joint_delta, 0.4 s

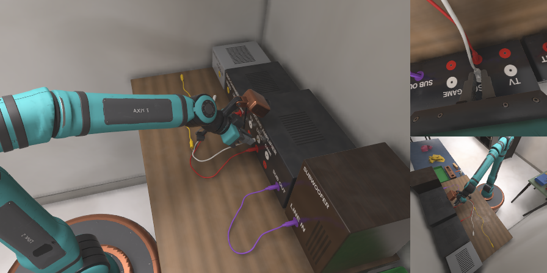R joints -35 -11 128 -40 24 52, 581 290 876, 71 17 -69, -23 97 0, 12. Camera 435 -369 1580, 1 69 -72, 100 -2 0

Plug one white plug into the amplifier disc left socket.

R508515488500488491489
